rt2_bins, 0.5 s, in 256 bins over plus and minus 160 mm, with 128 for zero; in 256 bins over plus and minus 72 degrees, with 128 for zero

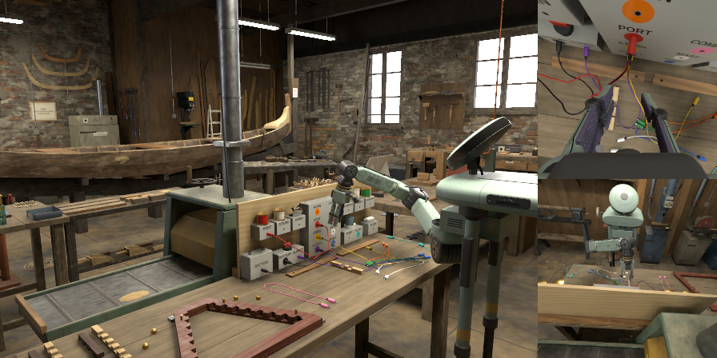R 717 62 206, 23 3 -97, 16 -99 0, 45. Base. Camera -392 1554 698, 71 -68 -16, -70 -72 -2

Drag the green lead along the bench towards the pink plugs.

0 31 63 106 126 134 189 160 128 128 128
